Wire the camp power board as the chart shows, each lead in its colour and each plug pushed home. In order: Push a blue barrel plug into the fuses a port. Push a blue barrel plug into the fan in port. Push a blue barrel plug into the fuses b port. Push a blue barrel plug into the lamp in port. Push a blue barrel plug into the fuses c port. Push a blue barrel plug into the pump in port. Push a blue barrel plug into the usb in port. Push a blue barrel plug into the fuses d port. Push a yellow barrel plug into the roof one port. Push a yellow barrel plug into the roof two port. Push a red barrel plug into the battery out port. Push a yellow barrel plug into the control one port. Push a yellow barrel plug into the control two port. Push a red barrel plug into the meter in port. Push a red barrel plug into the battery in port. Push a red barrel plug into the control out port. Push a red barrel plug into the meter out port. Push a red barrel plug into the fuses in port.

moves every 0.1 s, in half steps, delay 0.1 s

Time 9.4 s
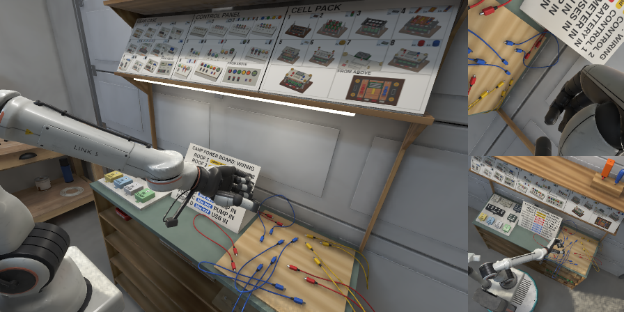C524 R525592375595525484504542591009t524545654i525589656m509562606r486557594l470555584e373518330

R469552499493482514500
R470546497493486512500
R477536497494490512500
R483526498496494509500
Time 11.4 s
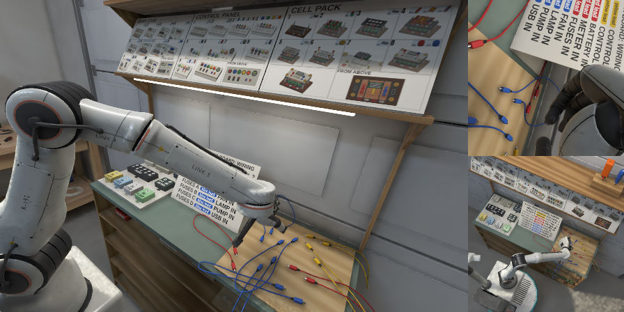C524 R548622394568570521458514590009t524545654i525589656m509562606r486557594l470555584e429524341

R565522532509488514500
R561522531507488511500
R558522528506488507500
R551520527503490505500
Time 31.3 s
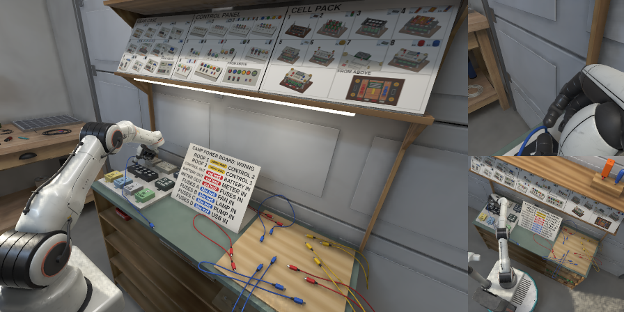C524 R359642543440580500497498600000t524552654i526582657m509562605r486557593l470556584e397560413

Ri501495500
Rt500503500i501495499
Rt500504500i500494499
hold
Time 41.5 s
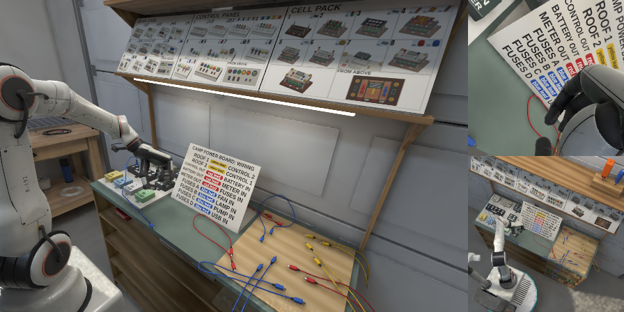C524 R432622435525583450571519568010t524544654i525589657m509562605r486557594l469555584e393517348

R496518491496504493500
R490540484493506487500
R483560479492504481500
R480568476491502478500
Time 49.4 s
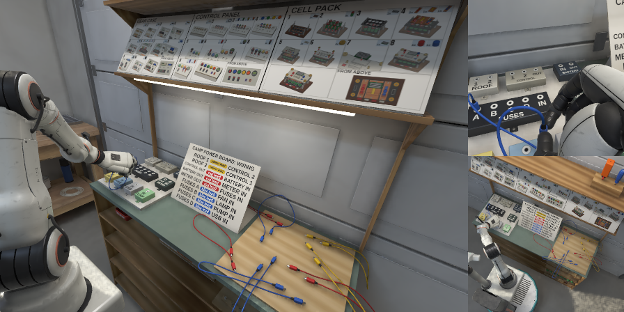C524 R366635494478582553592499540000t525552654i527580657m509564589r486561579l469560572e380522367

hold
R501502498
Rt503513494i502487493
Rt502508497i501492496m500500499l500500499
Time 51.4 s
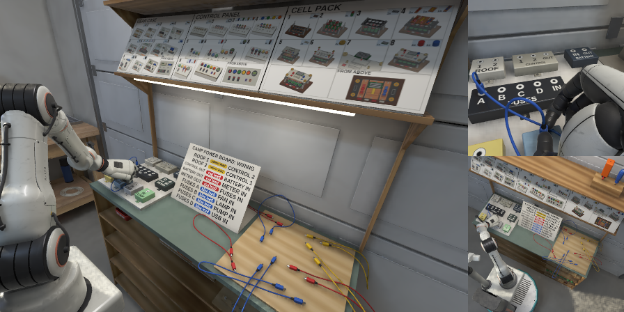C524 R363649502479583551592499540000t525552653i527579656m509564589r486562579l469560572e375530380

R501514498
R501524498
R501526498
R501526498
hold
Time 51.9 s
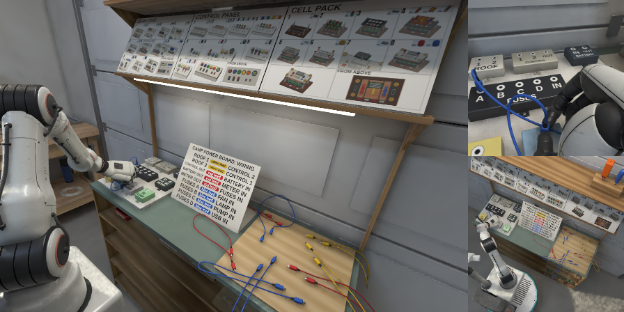C524 R363651502479583551592499540000t525552654i527579656m509564589r486562579l469560572e375530381

hold
R501506498
R501498498
R501496498
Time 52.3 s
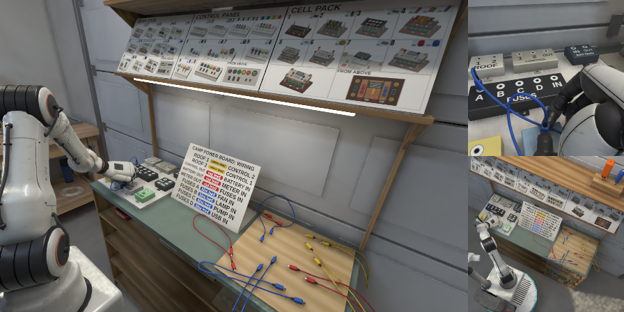C524 R363651502479583551592499540000t525552654i527579656m509564589r486562579l469560572e375531382

hold
Rt502513494i502487494m500500499
Rt501509496i501491496l500500499
Rt501507497i501493497
Rt501508497l501500500
Rt501507497i501493497m500500501r500500501l501500501
Rt501503498i500499498m500498506r500500504l501499502
Rt500496500i499506500m499497511r500497510l501498506
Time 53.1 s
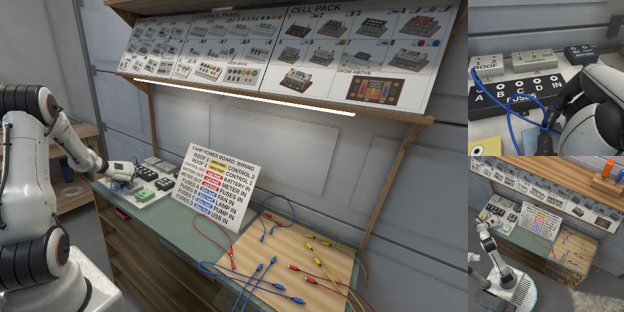C524 R363651502479583551592499540000t524551654i527579656m510564588r486562579l469560572e375530381

Rt500494501i498509500m499496512r500497508l501497511
Rt500493501i498509501m500499510l501497509
Rt500496500i498507501m500501506r500500503
R501500498i499505501m500501503r500500503l501500502
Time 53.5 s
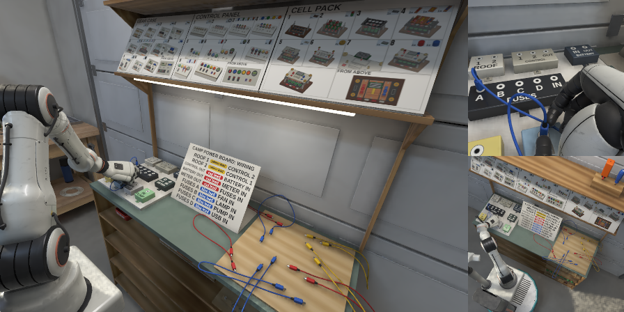C524 R363651502479583551592499540006t524546655i525587656m509560602r486558588l469556582e375530381

Rm500501502r500500503l501500502
R501500498t500501500r500500503
Ri499502501r500499502
R503498495r500499502
hold
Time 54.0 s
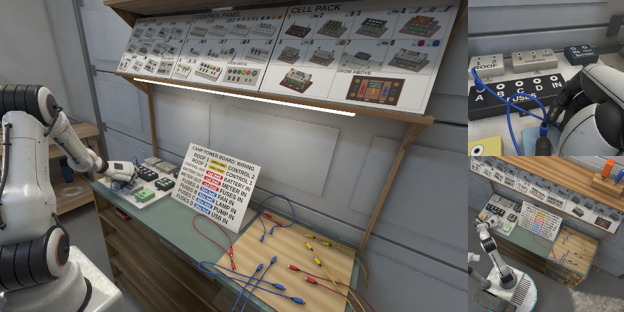C524 R363651502479583551592499540009t524545654i525590656m509562606r486558593l470555585e375530381

R506490488i499501501
R512472473502500500500i499500501
R515444460506496499500
R513410460513490493500i500498499
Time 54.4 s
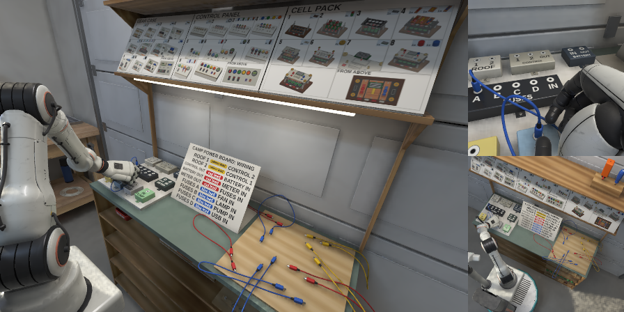C524 R364648499479583551592499540010t524545655i524591657m509562606r486557594l470555585e376528378

R516390463517484484500i500498499
R524394464518478473500
R538414460518476463500
R558446450513478460500i500499500
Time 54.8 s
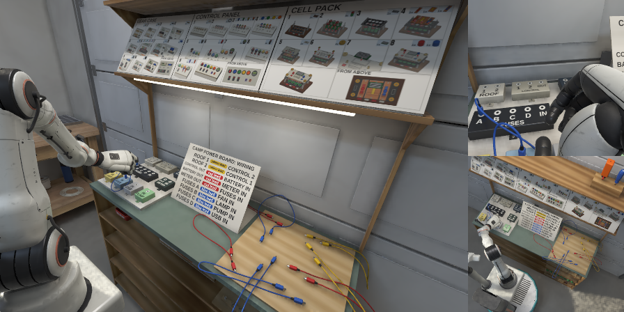C524 R369627491482579559585483549009t524545655i525590657m509562606r486557594l470555585e383519359

R575474442509480459500
R583494440507482457500
R585504452505484458500
R592508481503488460500
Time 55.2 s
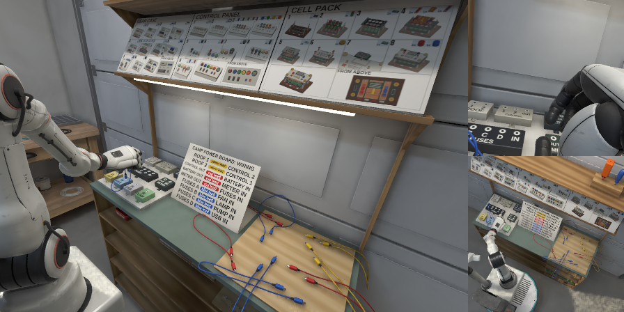C524 R385620480498578563567454559009t524545655i525589657m509562606r486557594l470555585e389516345

R600510506504490462500
R604512513502492465500
R609510508501494467500
R611508501501496469500
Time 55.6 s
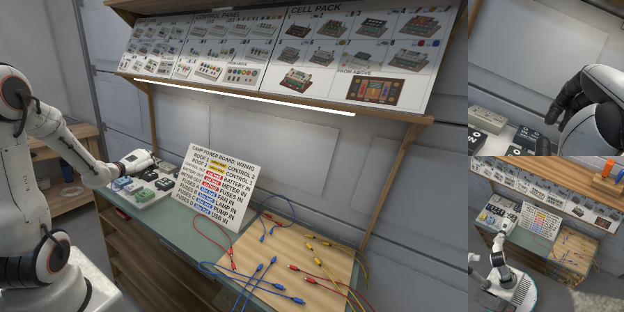C524 R407622479514575565545437563009t524545654i525589657m509562606r486557594l470555585e391517348

R615508492501496471500
R619508481500496473500
R618508469498498476500
R614508459499498478500
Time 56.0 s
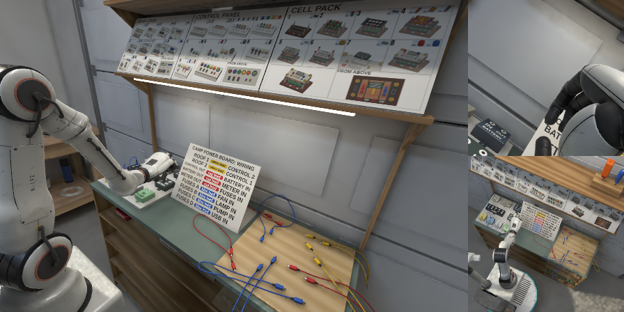C524 R432623478527570566527429565009t524545654i525589657m509562606r486557594l470555585e397518354

R613508449497498478500
R609506440495498481500
R603506429496498482500
R598508420494498483500
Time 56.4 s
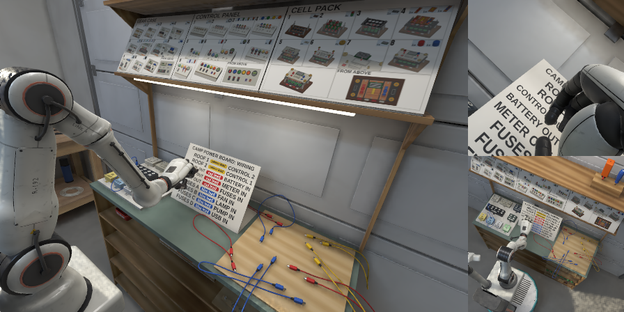C524 R458625468537567565513427567009t524545654i525589657m509562606r486557594l470555585e405519355

R590508411492498485500
R582506403492498485500
R572506395491498488500
R561508391491498488500
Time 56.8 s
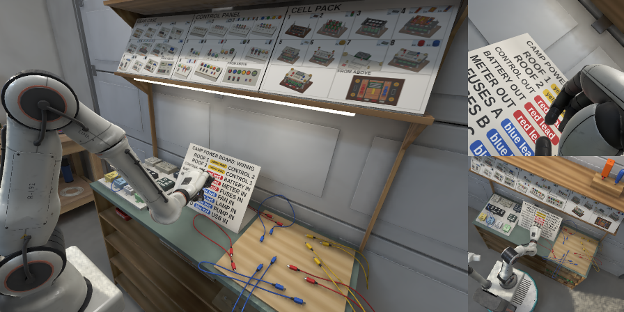C524 R479627449543564563501429571009t524545654i525589657m509562606r486557594l470555585e412519351

R550508388489498488500
R538508382488496491500
R532506380486496491500
R526506383484492491500
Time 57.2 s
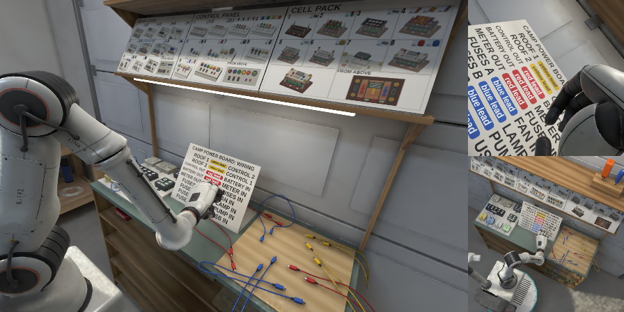C524 R490628424547564561493434575009t524545654i525589657m509562606r486557594l470555585e415519343

R535506395483486490500
R561506416480478486500
R581508434478470483500
R589506442473466480500
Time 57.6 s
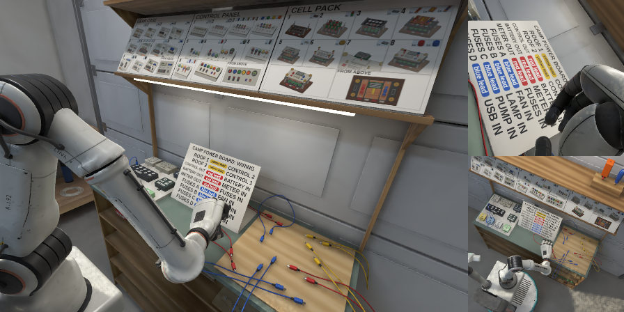C524 R499630400547566559478444580009t524545654i525589657m509562606r486557594l470555585e420520336

R588504445470464478500
R582502448468462477500
R583502450466462477500
R578502455466464477500
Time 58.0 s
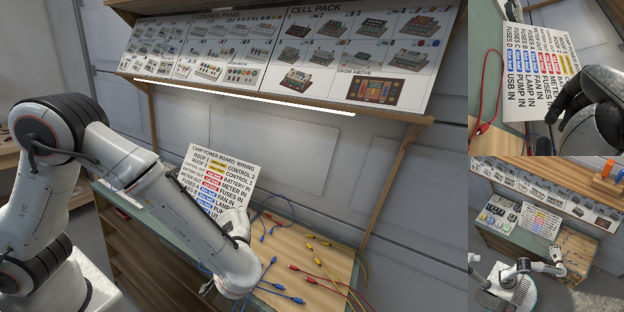C524 R517632387541570558447467578009t524545654i525589657m509562606r486557594l470555585e435527332

R571500459466466479500
R562498467469472481500
R546496479476480485500
R523496493486490491500
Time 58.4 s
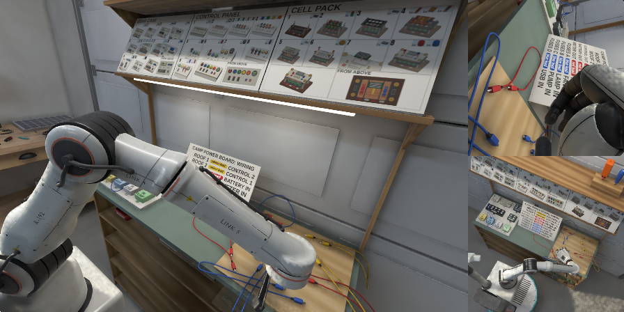C524 R532634377538577551425494566009t524545654i525589657m509562606r486557594l470555585e445533332

hold
hold
hold
hold
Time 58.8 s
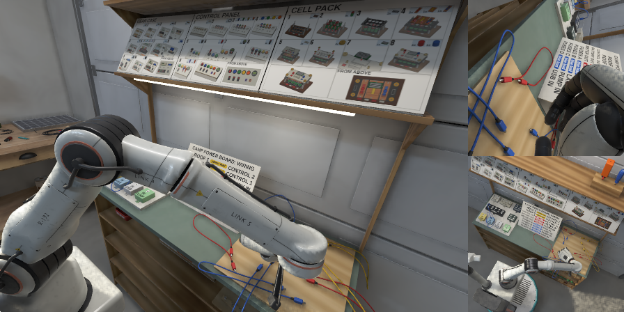C524 R535634375539579548422501562009t524545654i525589657m509562606r486557594l470555585e446534333

hold
R497496505
hold
hold
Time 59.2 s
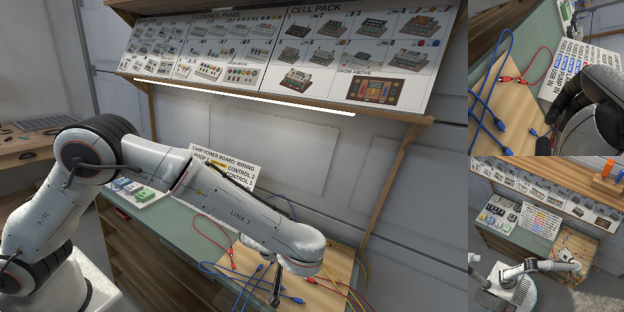C524 R535633376539579548422501563009t524545654i525589657m509562606r486557594l470555585e446534333

R499500502502500500500
R497514505507500496500
R496530507512498491500
R496544511515498486500
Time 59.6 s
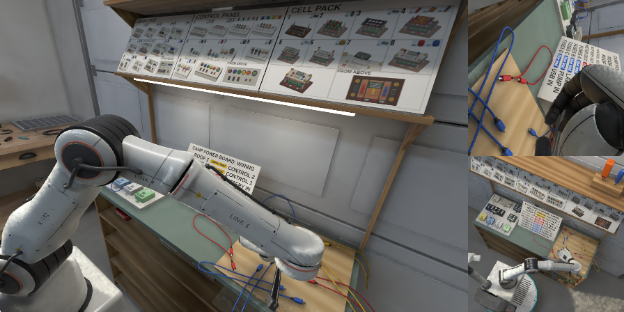C524 R535636377540576551422500562009t524545654i525589657m509562606r486557594l470555585e446534333

R494554512519498485500
R494556512519500483500
R494556510516502482500
R494554510511502487500
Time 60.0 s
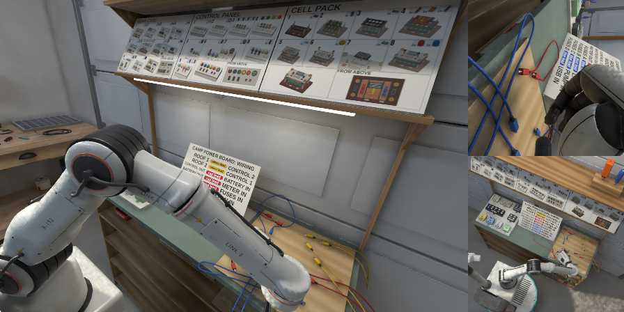C524 R535647380548563560421501562009t524545654i525589657m509562606r486557594l470555585e451538331

R495554505508502492500
R497544503504500499500
R498532500
R498516500500500502500
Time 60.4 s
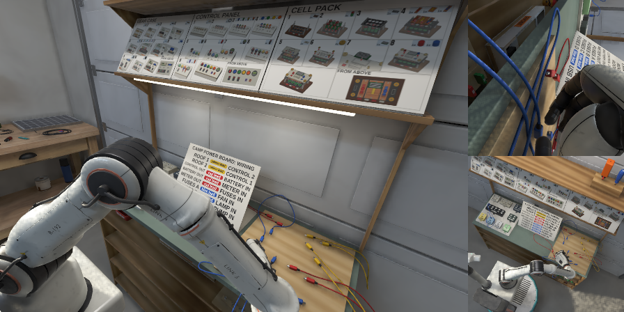C524 R535658381551558564422500562009t524545654i525589657m509562606r486557594l470555585e456543329

hold
Rt501499501
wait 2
Rt501502501i500497500
Rt501504500i501495500
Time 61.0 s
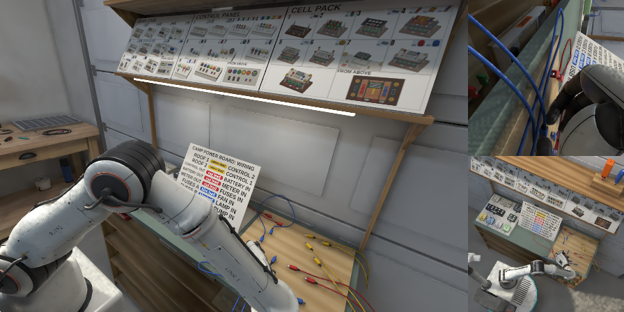C524 R535659381551558563422500563009t523545654i525589657m509562606r486557594l470555585e457544329

Rt501504500i501495500
Rt501504500i501494500
Ri500495500
Rt501503500i500494500
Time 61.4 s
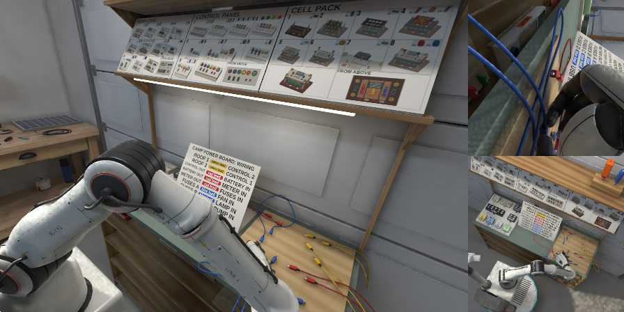C524 R535659381551558563422500563003t523548655i526583657m509562606r486557594l470555585e457544329

Rt501504500i500494500
Rt501504499i501494499
Ri501496498m500500499l500500499
Rt502509496i502491495m500500496r500500496l500500497
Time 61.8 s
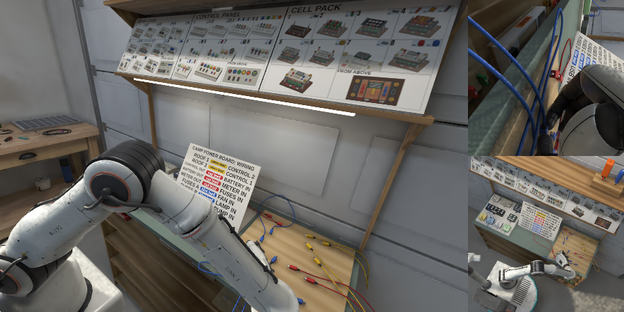C524 R535659381551558564422500562000t523550655i526580658m509562606r486557594l470555585e457544329

Rt503513494i503487493m500499495l501500496
R498502500t503513494i503486493m500500495r500500496l501501496
Rm500500495r500500496l501501496
Rm500500495r500500496l501501496
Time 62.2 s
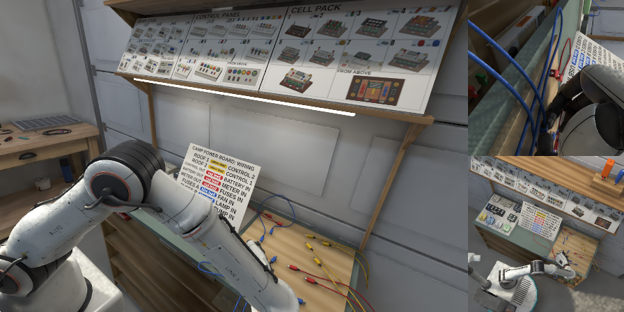C524 R535658382551558564422500562000t524552654i528579657m509561600r486557589l470556580e457544329

Rm500500496r500501496
Rm500500496r500501496l500501497
Rm500500496r500501496l500501497
Rm500500496r499501496l500501497
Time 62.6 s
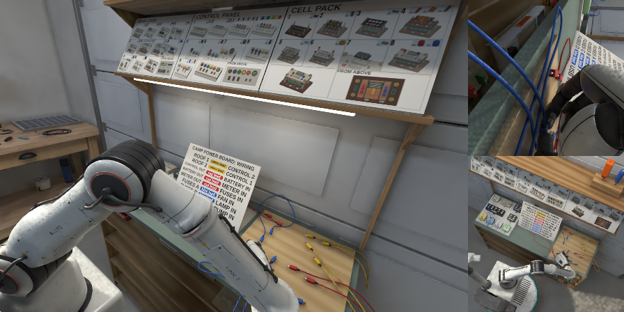C524 R535658382551558564422500563000t524552654i528579657m509562594r486558584l470557576e457544329

R498500499t502514494i501485492m500501497l500501497
R498480499499500496500t502515493i501484491m500502498r499502498
R498452499498500492500m500502498l500501499
R498418500498500490500t503514493i502485491r500502499l500501499
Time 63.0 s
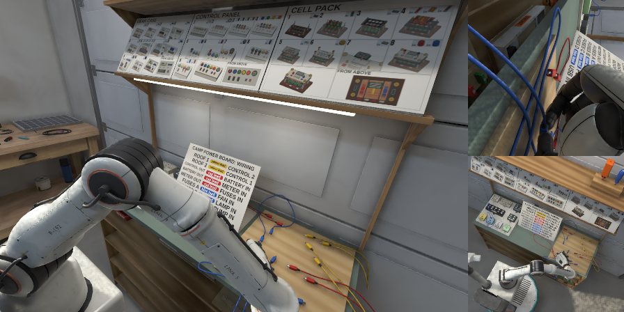C524 R535656381552557563422501563000t523552654i526579657m509563590r486559580l469559573e456543329

R498398500496502493500t502510496i502489494r500502498
R499386502494502493500t502508496i502491495m500501499
R500380502495504495500t502510496i502489494
R500380502493504497500t503511495i503488493
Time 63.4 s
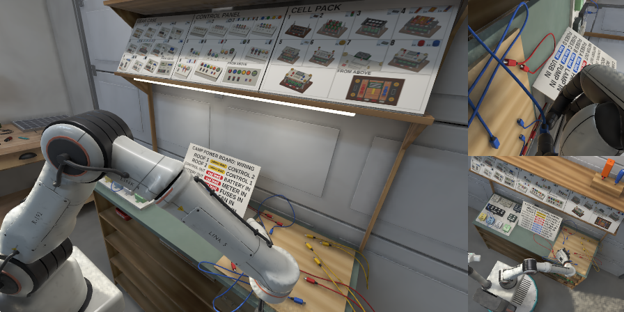C524 R535633381557556560424508564000t523551654i526579657m509564589r486561579l469560572e443532331

R502378501493504496500t503513494i503486492
R502382501495504495500t503514493i503485491m500499501
R502382501495506495500t503516493i502484491
R502380501494506493500
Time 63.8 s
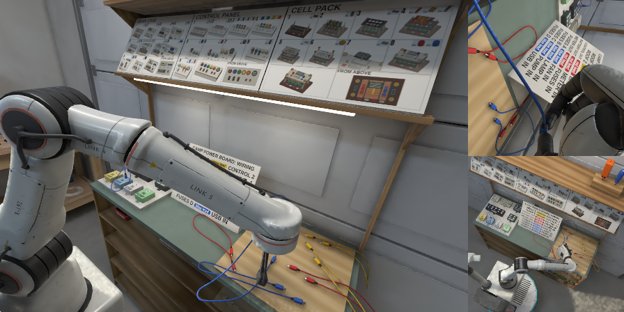C524 R536607381561558555427514566000t524551654i527578657m509564589r486561579l469560572e429524333

R505378503496506493500t502514494i502485492
R503382503496508493500t503512494i503487493m500500499
R503380503496508493500t503514494i503486492
R501380504496508493500t503512495i503487493
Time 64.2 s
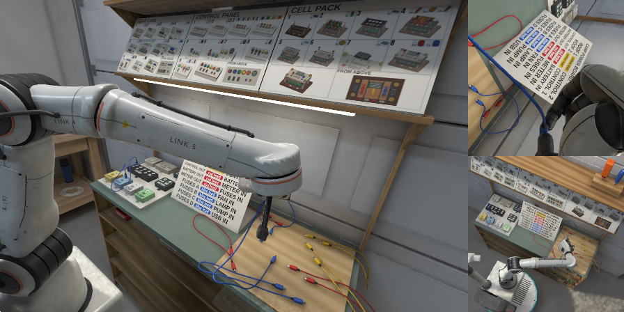C524 R537580382567556549432520570000t523551655i526579658m509564589r486561579l469560572e418520334

R501380504496508491500t502511495i501489494
R499382504498510490500t502512495i501487493
R497380505498510492500t502511495i501488493
R496382507498510492500t502509496i502490495
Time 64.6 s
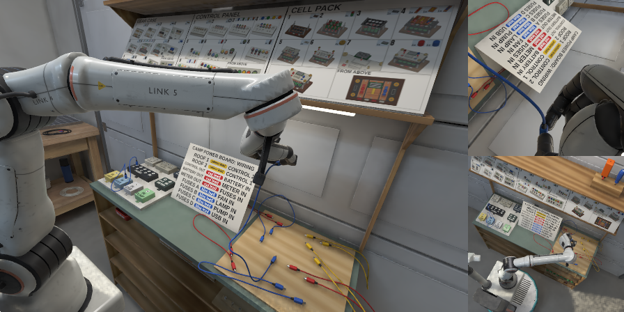C524 R537554382573554542438526574000t523551655i526579658m509564588r486561579l469560572e411518335

R491384514500510490500t502508496i502491495
R477392526500508492500t502510495i502490494
R460398538501504496500t502509496i502491495
R440416553502502500500
